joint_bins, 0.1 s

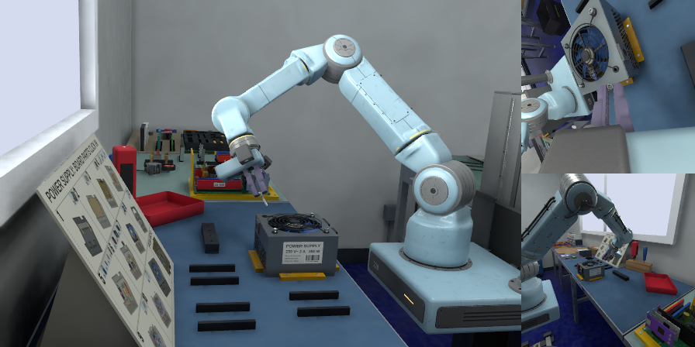R joints 52 44 59 102 -24 82 -89, 491 -7 139, -30 57 -76, 85 -19 -49, 8. Torso joints 458. Base. Camera 693 1067 411, -18 -96 -21, -98 17 6

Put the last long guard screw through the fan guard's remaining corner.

130 129 133 130 126 125 118 19 128 128 128 128
